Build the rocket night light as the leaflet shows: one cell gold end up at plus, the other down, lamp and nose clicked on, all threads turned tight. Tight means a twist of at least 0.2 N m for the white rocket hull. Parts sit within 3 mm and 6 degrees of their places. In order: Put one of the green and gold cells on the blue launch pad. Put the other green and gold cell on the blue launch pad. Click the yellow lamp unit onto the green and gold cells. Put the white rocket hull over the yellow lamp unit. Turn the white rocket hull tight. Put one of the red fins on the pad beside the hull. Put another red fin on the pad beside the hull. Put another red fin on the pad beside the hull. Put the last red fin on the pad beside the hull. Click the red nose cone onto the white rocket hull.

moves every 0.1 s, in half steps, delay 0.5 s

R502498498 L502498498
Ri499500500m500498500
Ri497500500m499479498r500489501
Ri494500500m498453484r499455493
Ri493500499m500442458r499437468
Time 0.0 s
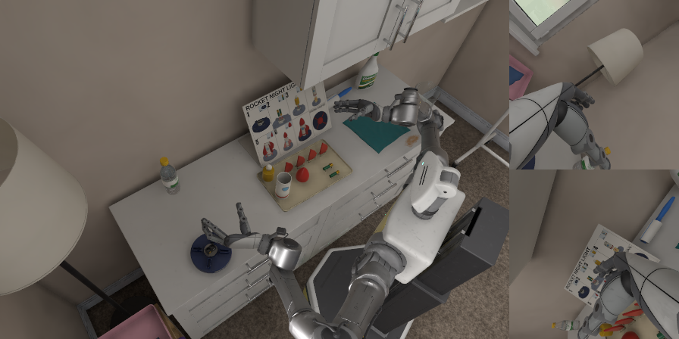C556 R592761494404499472474539588104t509490633i525612635m507613635r489613631e702805520 L479754376446495584584503554104t509510633i525388635m507387635r489387631e549725275

Rm501459454r500447443
Rm502483467r501476450
Rr501495477
Rm500499493r501499493
Rr500500497
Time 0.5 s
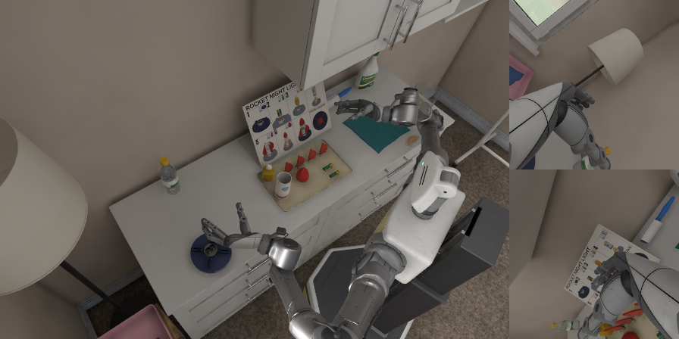C556 R592761494404499472474539588088t509490633i520612635m505576626r488582629e702805520 L479754376446495584584503554104t509510633i525388635m507387635r489387631e549724275

Rm500500497
B500502500
B500508499
B500517499
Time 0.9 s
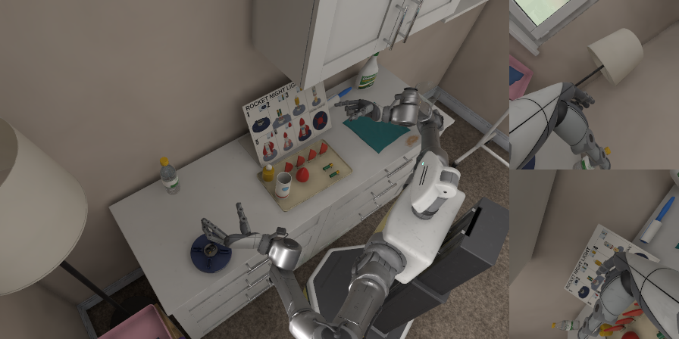C556 R592760494404499472474539588073t509490633i517612634m507547584r489543575e702805520 L479754376446495584584503554104t509510633i525388635m507387635r489387631e549724275

B500528498
B501538497
B501547496
B501554496
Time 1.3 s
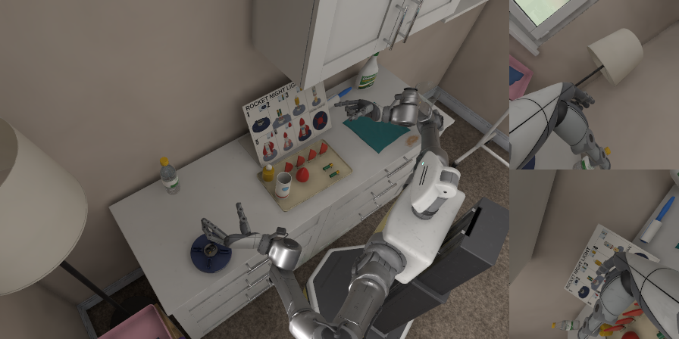C556 R592761494404499472474539588073t509490633i517612634m507547581r489543572e702805520 L479754376446495584584503554104t509510633i525388635m507387635r489387631e549724274

B501560496
R502498498 B501564495
B501568495
B501569495
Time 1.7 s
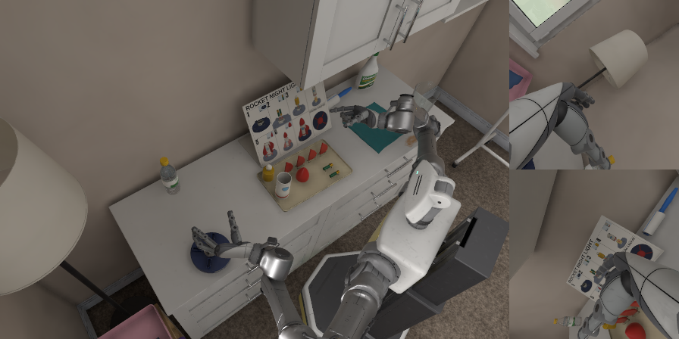C556 R585760484404499473475539589073t509490633i517612634m507547581r489543572e696805511 L471754367447495585584503553104t509510633i525388635m507387635r489387631e542724266

B501568495
B501566495
B501562495
B501556496
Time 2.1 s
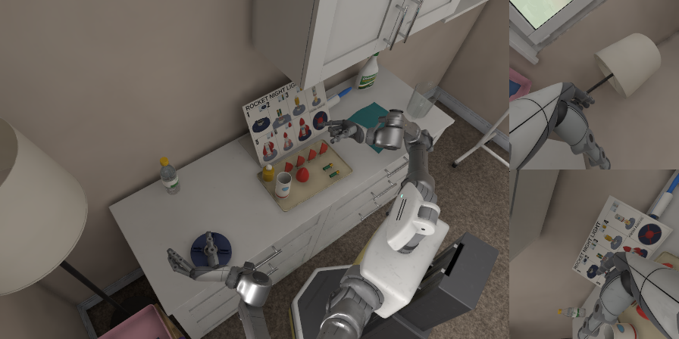C556 R570761464403499474476539589073t509490633i517612634m507547581r489543572e683805490 L455754349448495585585503552104t509510633i525388635m507387635r489387631e525724248

B501550496
B501542497
B500532498
B500522499
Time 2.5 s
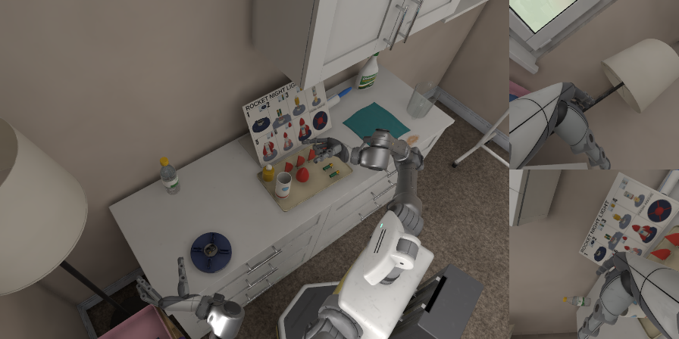C556 R553760442403499476477539589073t509490633i517612634m507547581r489543572e666805467 L436754328449495586586503551104t509510633i525388635m507387635r489387631e505724227

B500511499
hold
hold
hold
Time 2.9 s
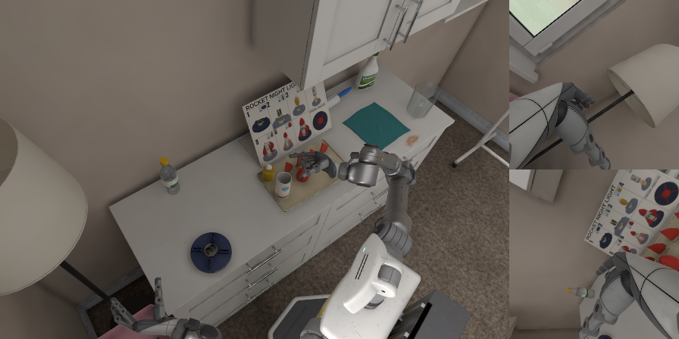C556 R541760427403499477478539590073t509490633i517612634m507547581r489543572e654805449 L423754315450495587587503550104t509510633i525388635m507387635r489387631e490724212

hold
hold
hold
hold
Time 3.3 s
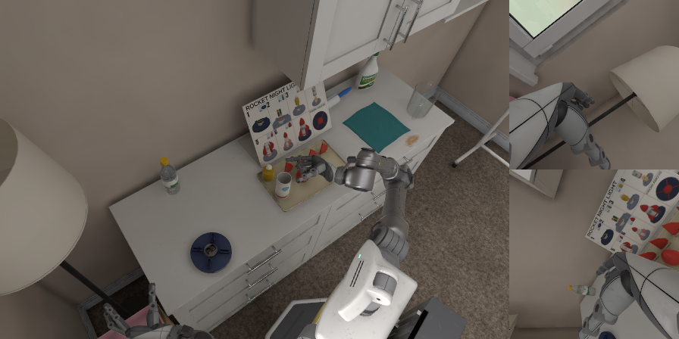C556 R539761424403499477478539590073t509490633i517612634m507547581r489543572e651806444 L421754312451495587587503550104t509510633i525388635m507387635r489387631e486724207

hold
hold
hold
hold
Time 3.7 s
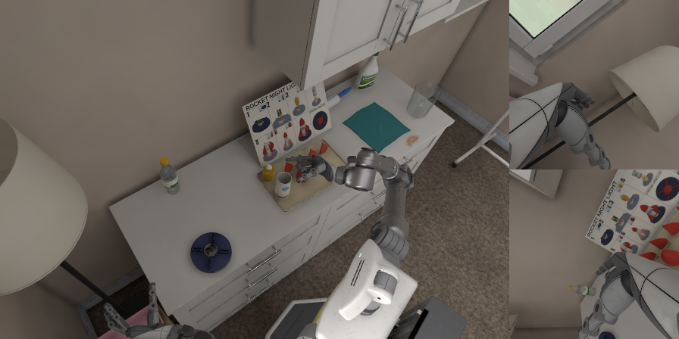C556 R539760424403499477478539590073t509490633i517612634m507547581r489543572e650805445 L421754312450495587587503550104t509510633i525388635m507387635r489387631e486724207

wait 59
R507480493490502497500t501505501i500492502
R514462484475502491500t501508501i499488502
R525454469458506478500t502510500i500486501
R534456458442512468500t502510500i500488500
R538472460434522463500t502510500i500490500
R539494470431532459500t502510500i500491500
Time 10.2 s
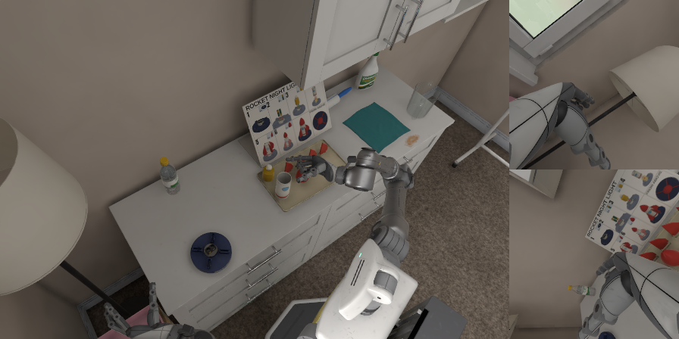C556 R539760424403499477479540589073t509490633i517612634m507547581r489543572e650803446 L421754312450495587587503550104t509510633i525388635m507387635r489387631e486724207

R540514482431540457500t502510500i500490500
R540524494433544459500t502511500i500489500
R539532504436548462500t502510500i500489500
R535536510436552464500t502509500
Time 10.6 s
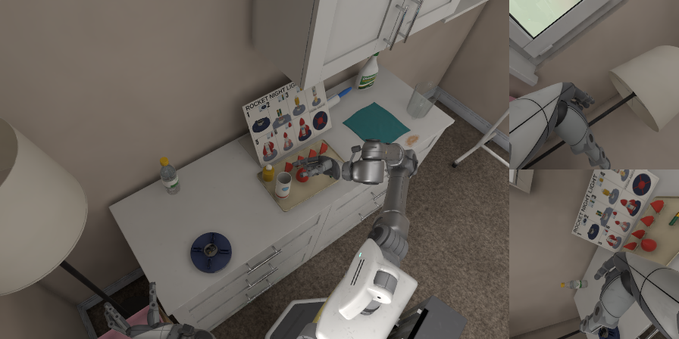C556 R544753419402507481490566575054t511501634i517596636m507547581r489543572e649782450 L421754312450495587587503550104t509510633i525388635m507387635r489387631e486724207

R532538515438556464500t501508500i500495500
R530540517440558466500t501507500i500496499
R526540517442560466500t499501500i500493499m500500499
R524540520442562468500t501515496i502479494m500500497r500501497
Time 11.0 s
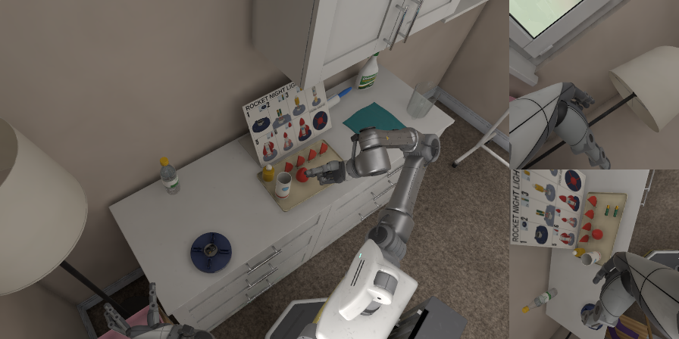C556 R553757416406534503534591525033t513515634i516582636m507547581r489543572e655751444 L421754312450495587587503550104t509510633i525388635m507387635r489387631e486725207

R518542522444562468500t500501500i499500500m500499500r501500500
R517544524448564467500t500502500i500501501m500500501
R511544527450564467500t499495502i499511503r500500501
R507544529450564467500
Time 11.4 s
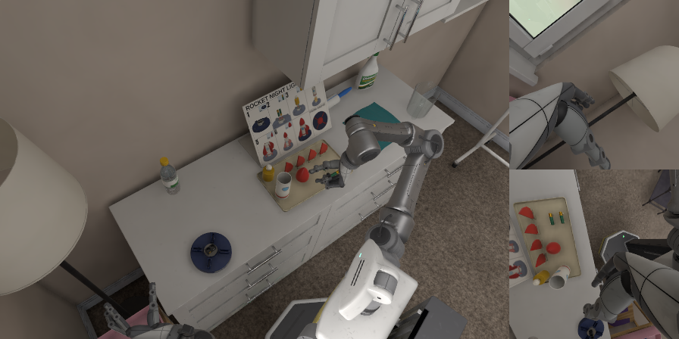C556 R560766420423561518553577466020t514525634i517575635m507547581r489543572e653750445 L421754312450495587587503550104t509510633i525388635m507387635r489387631e486724207

R503546532452566465500
R500548534456566462500
R492550541460566460500
R487550546464566460500
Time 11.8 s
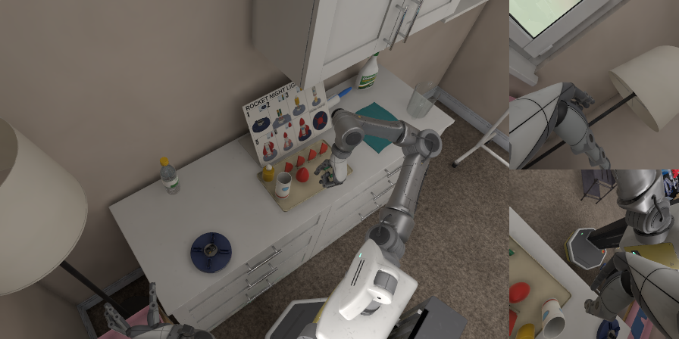C556 R564775424446582519543546422012t515529633i517569634m507547580r490543571e653752445 L421754312450495587587503550104t509510633i525388635m507387635r489387631e486724207

R483550552468566461500
R478548557472564461500
R470544561478562462500
R463538566484560463500
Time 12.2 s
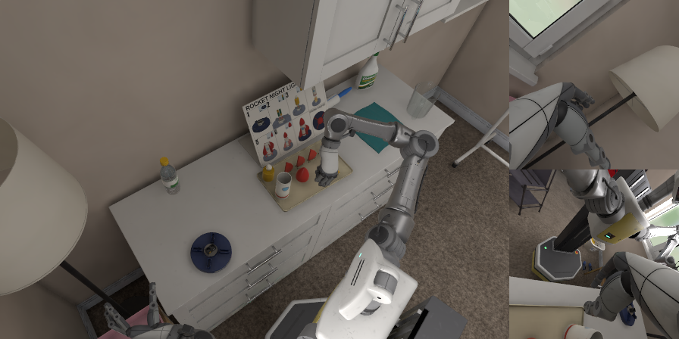C556 R566787432481598502499502400017t515527634i517573635m507547580r489544571e651759448 L421754312450495587587503550104t509510633i525388635m507387635r489387631e486724207

R455528569491556467500
R451518567495550472500
R455508553500538480500
R467502534505524489500
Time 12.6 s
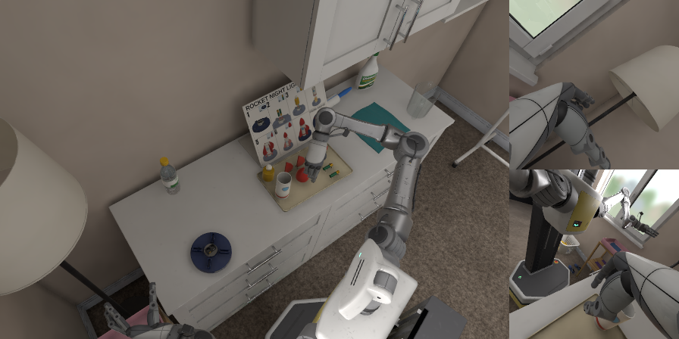C556 R563797441505598483456487411017t515527634i517573635m507547580r489544571e648764450 L421754312450495587587503550104t509510633i525388635m507387635r489387631e486724207

R483496514506510495500
hold
R500496500
R500498500502500502500
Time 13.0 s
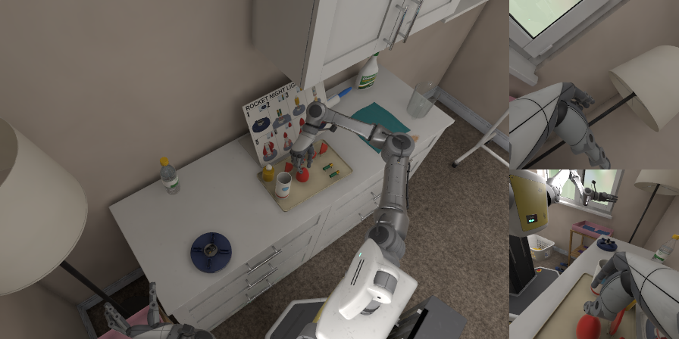C556 R554803456520592466421494439017t515527634i517573635m507547580r489544571e638769454 L421754312450495587587503550104t509510633i525388635m507387635r489387631e486724207

hold
Re502478498
Re504460496
Re498454496
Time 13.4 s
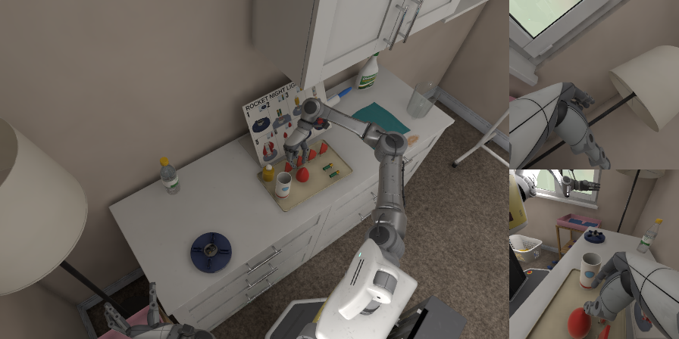C556 R550804460522591465415500448017t515527634i517573635m507547580r489544571e633770455 L421754312450495587587503550104t509510633i525388635m507387635r489387631e486724208

Re496458496
Re497458494
Re495460494
Re493462495
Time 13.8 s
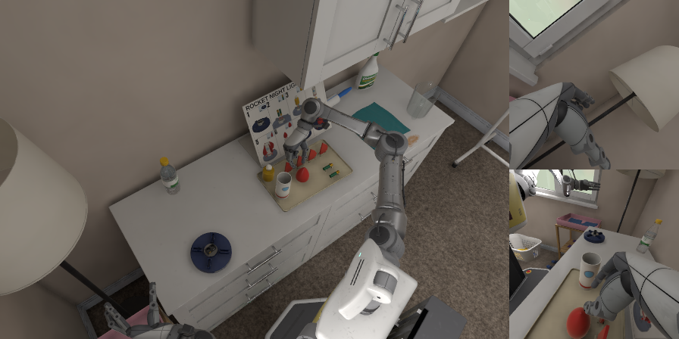C556 R550804461521592466415500448017t515527634i517573635m507547580r489544571e634765455 L421754312450495587587503550104t509510633i525388635m507387635r489387631e486724207

Re491464495
Re491462493
R502498498e489462493
Re489464493
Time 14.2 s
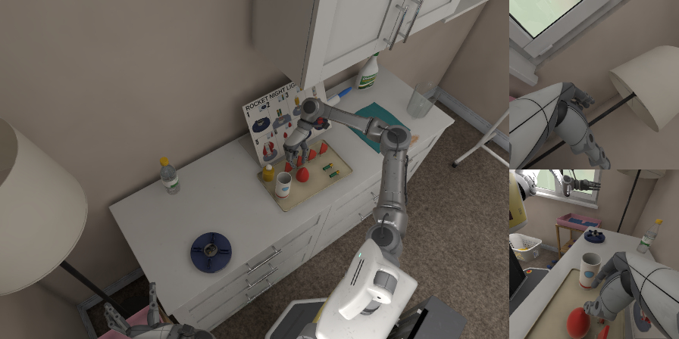C556 R550804460521592466415500448017t515527634i517573635m507547580r489544571e634758454 L421754312450495587587503550104t509510633i525388635m507387635r489387631e486724207

Re487462491
Re483464492
Re487474493
hold
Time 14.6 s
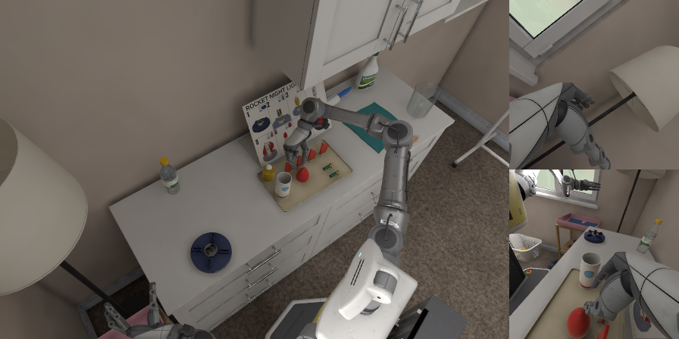C556 R550804460521592466415500448017t515527634i517573635m507547580r489544571e633750452 L421754312450495587587503550104t509510633i525388635m507387635r489387631e486724207

hold
R508496499504492500500
R516492498508480499500
R526486499516466498500
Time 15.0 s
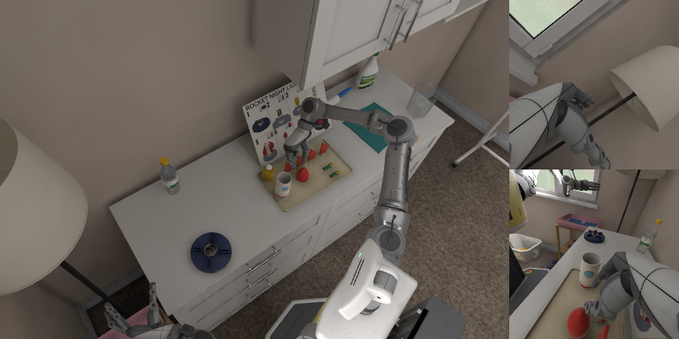C556 R550804460521592466415500448017t515527634i517573635m507547580r489544571e630741450 L421754312450495587587503550104t509510633i525388635m507387635r489387631e486724208

R534482498524456500500
R540482498526448501500
R546486499526444503500
R548494501523440504500e509484491
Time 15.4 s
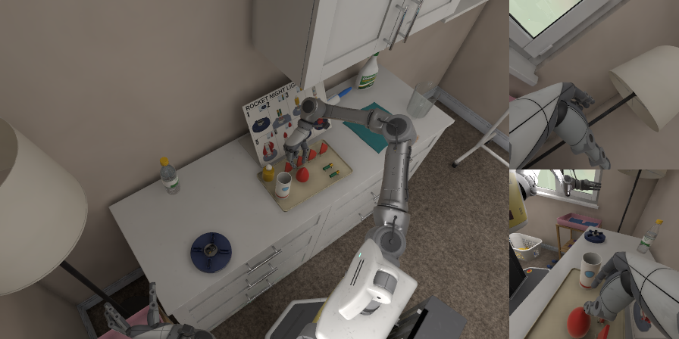C556 R551804460522592467416501446017t515527634i517573635m507547580r489544571e630740450 L421754312450495587587503550104t509510633i525388635m507387635r489387631e486724208

R551506503516438502500e507488493
R549518507512436501500
R549528511508436499500
R545536511499438494500
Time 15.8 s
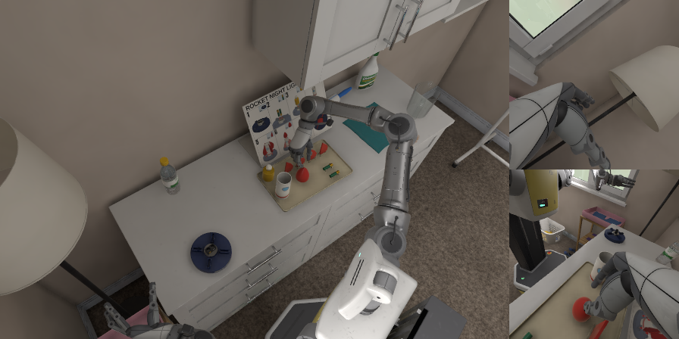C556 R557801461528595490436510424017t515527634i517573635m507547580r489544571e631737449 L421754312450495587587503550104t509510633i525388635m507387635r489387631e486724208

R540536514495438490500
R532532517488440483500
R526526517484444478500
R524528518483450474500e435504515
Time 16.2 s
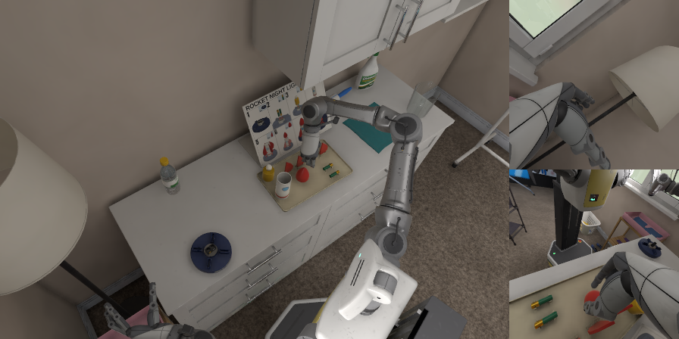C556 R568802463523596515474521406017t515527634i517573635m507547580r489544571e634735447 L421754312450495587587503550104t509510633i525388635m507387635r489387631e486724207

R524530518487456473500
R520528514492468481500
R515524508497480488500
R510514503499490494500
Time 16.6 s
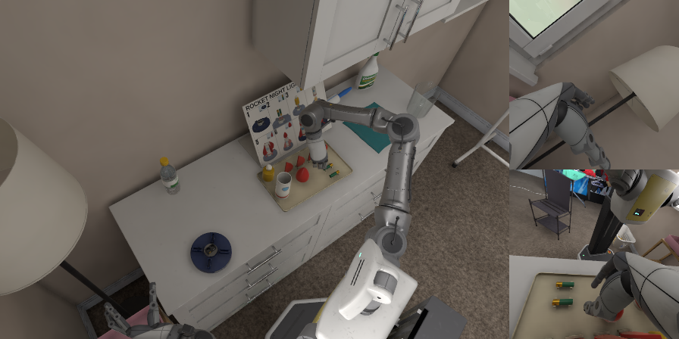C556 R576810467520596521520517404017t515527634i517573635m507547580r489544571e631737449 L421754312450495587587503550104t509510633i525388635m507387635r489387631e486724208

hold
hold
hold
hold
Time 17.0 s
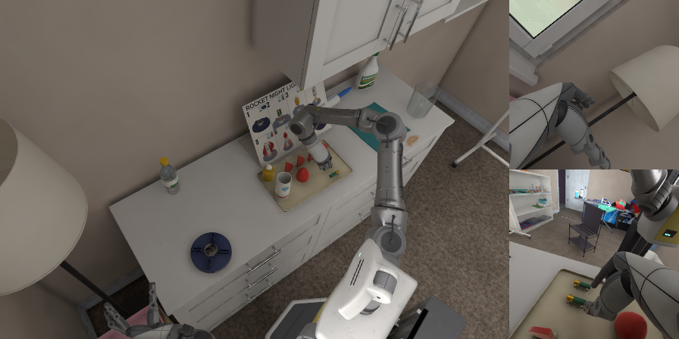C556 R581816471530593520551502414017t515527634i517573635m507547580r489544571e621739451 L421754312450495587587503550104t509510633i525388635m507387635r489387631e486724208

hold
R502498498
hold
hold
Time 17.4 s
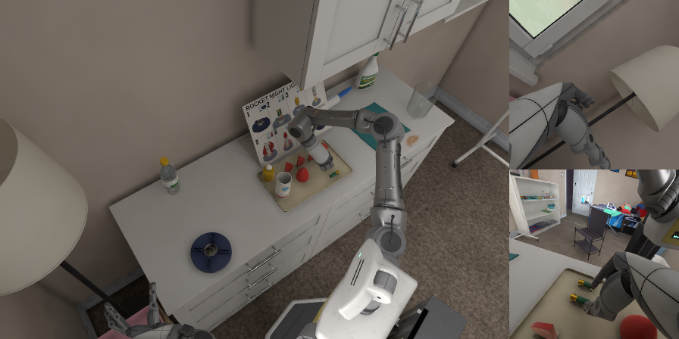C556 R582818472531593521554500416017t515527634i517573635m507547580r489544571e619739452 L421754312450495587587503550104t509510633i525388635m507387635r489387631e486724207

R506508499500498500500
R510520499500496500500
R512532501500496500500
R515540505500496500500
R515538505
R513528505t500503500i499499500
R508518503t501506500i500495500
R504510502t501506500
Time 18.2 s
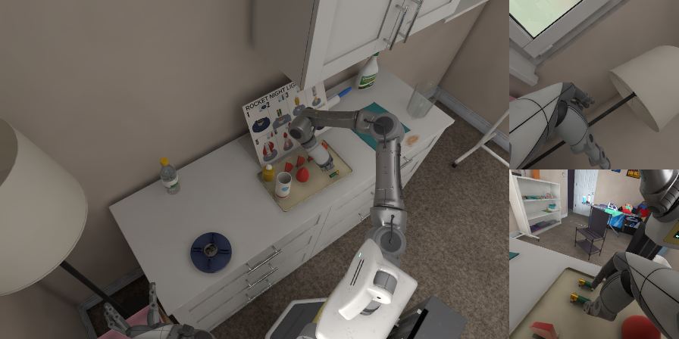C556 R583820471531593521556500417017t515527634i517573635m507547580r489544571e620740452 L421754312450495587587503550104t509510633i525388635m507387635r489387631e486724207

R502504500t501505500i500495500
Rt501504500i500495500
Rt501504500i500495500
Rt501505500i501495500
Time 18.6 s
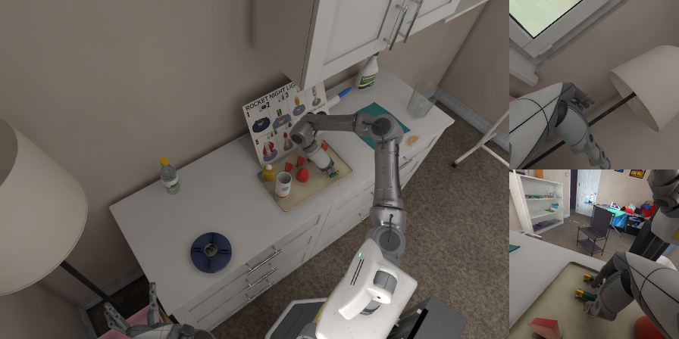C556 R585828473531593521557500418015t515529634i516573635m507547580r489544571e620744453 L421754312450495587587503550104t509510633i525388635m507387635r489387631e486724207

Rt501505500i501495500
Rt500501500i500495500
Rt501506498i501495498
Rt501516494i502486494m500500497r500500498
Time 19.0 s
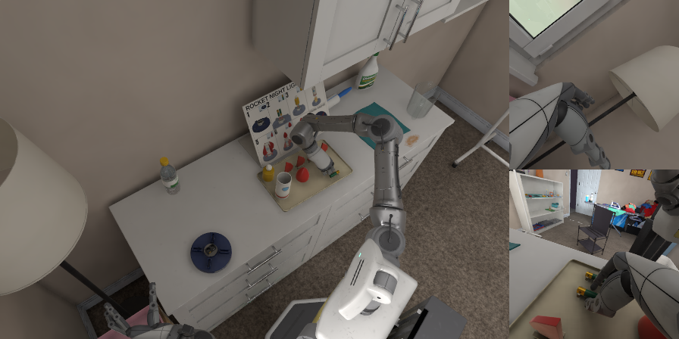C556 R585829473531593522557500418006t516534634i517566636m507547580r489544571e620744453 L421754312450495587587503550104t509510633i525388635m507387635r489387631e486724207

R504494500t503525490i504478490r500500497
R504484500t503527489i504476489m500500496r500500497
R502474498t502518494i503483494m500500497r500500497
R500468498t500511497i501490496m500500497r500500497
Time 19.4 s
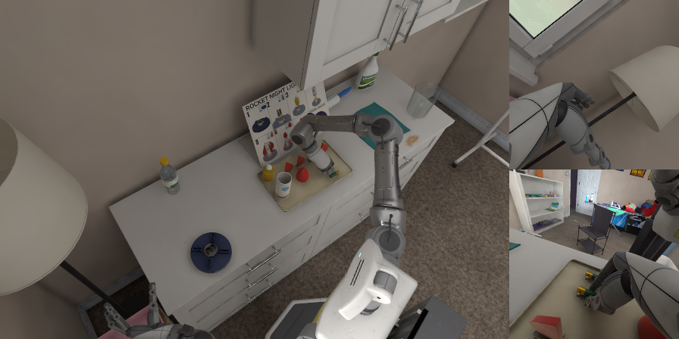C556 R585829473531593522557500418003t516536635i517563636m507547580r489544571e620744453 L421754312450495587587503550104t509510633i525388635m507387635r489387631e486724207

R500470498t501510497i500489496m500500497r500500497
R502478498t501511497m500500497r500501497
R502488500t501512496m500500497r500501497
Rt501512496m500500497r500501497
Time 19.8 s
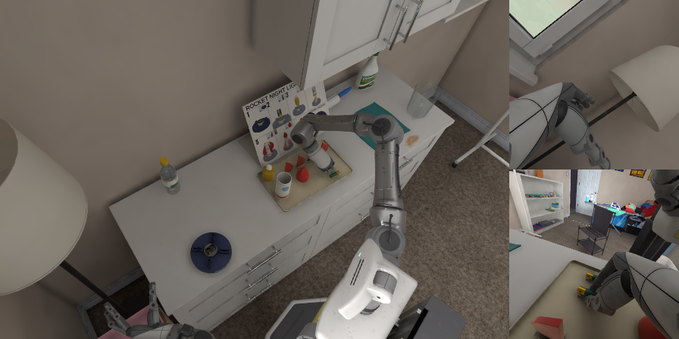C556 R586828473531593521557500418000t517538634i518562635m507547577r489544568e620743453 L421754313450495587587503550104t509510633i525388635m507387635r489387631e486724208

Rt501512496m500500497r500501497
Rt501511497m500500497
R500496496t501511497m500501497r500501499
R495486488498502504500t501511497r500501499
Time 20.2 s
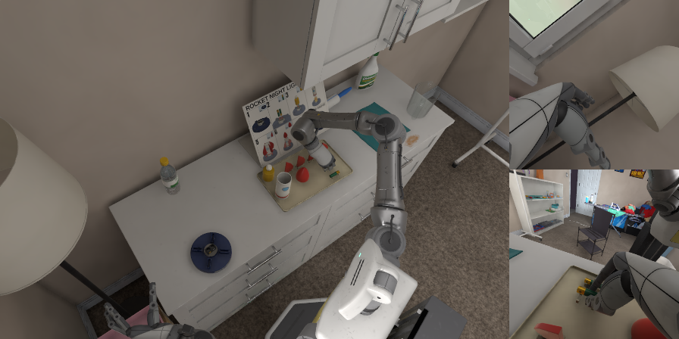C556 R586822473531593521557500418001t516537634i517562635m507547573r489544565e622741452 L421754312450495587587503550104t509510633i525388635m507387635r489387631e486724207

R484474480497506508500t501512496
R470456459496510517500t501512496e515480490
R455442438495514527500t501512496e527474485
R444436421496518535500t501513496i502488495
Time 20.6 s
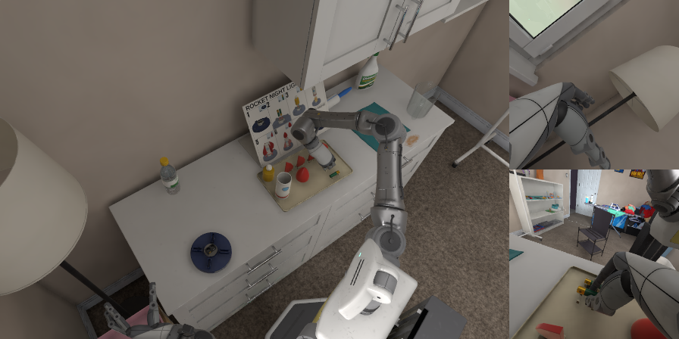C556 R586822473531593521557500418001t516537634i517562635m507548570r489545561e622741452 L421754312450495587587503550104t509510633i525388635m507387635r489387631e486724207

R438438410496520539500t501515495i502485494
R434444406494520541500t502518494i503483493
R430448405492520543500t502520493i504481492
R426452405492520541500t502523492i504478491e523490490
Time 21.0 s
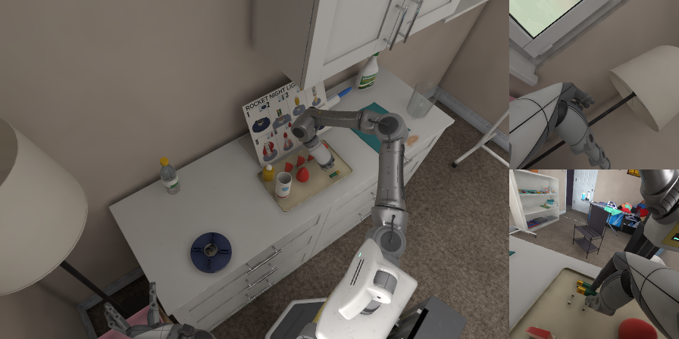C556 R582817469525595519554502416002t516537634i517562635m507549568r489546560e624739451 L421754313450495587587503550104t509510633i525388635m507387635r489387631e486724207

R422456406490520539500t502525490i503476489e511488493
R416464408488520537500t502524491e502494498
R412470411486520538500t502524491i500476489e494496501
R409476413484520538500t503523491e486498503
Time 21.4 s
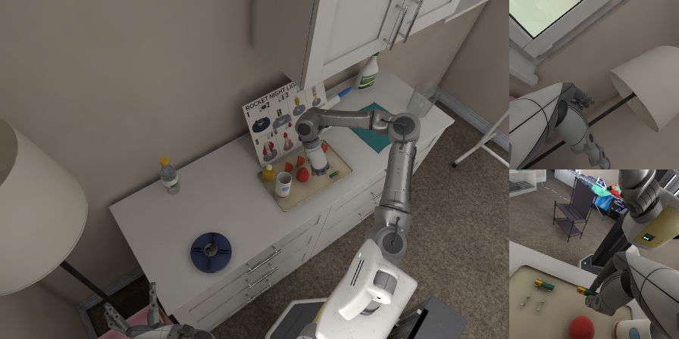C556 R565803448498599514538514409001t516538634i517562635m507549568r489546560e634735447 L421754312450495587587503550104t509510633i525388635m507387635r489387631e486724208

R405482415484522538500t503523491
R401492418486522538500t503524491
R399498422486522540500t503524491
R398504424488524541500
